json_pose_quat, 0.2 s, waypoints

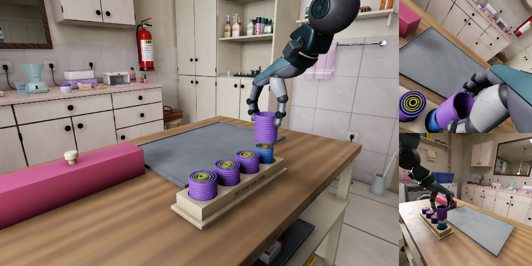R 437 -46 140, 0 0 -100, 99 -17 0, 46, tips 15 16 124, 24 76 126, 7 77 125. Camera 138 417 274, 72 -62 -30, -66 -75 -2
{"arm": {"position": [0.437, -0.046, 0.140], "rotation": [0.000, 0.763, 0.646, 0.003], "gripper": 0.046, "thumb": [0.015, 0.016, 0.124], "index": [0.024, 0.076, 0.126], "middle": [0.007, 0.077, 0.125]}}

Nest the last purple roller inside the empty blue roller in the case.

{"arm": {"position": [0.438, -0.047, 0.127], "rotation": [-0.005, 0.772, 0.636, 0.010], "gripper": 0.031, "thumb": [0.016, 0.023, 0.123], "index": [0.024, 0.072, 0.125], "middle": [0.007, 0.073, 0.125]}}
